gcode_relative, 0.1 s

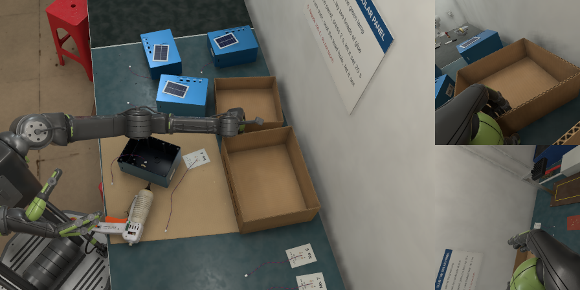R 367 118 1296, 19 98 10, 90 -13 -41, 96, tips 15 -12 123, 21 106 124, 4 106 125, -13 107 122, -28 104 102. L 433 763 769, 23 18 -96, 56 -83 -2, 34, tips 15 -22 124, 21 -71 125, 4 -72 125, -12 -72 122, -27 -74 109. Camera 756 -16 2083, -24 44 -87, 84 54 4

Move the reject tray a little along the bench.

G4 P0
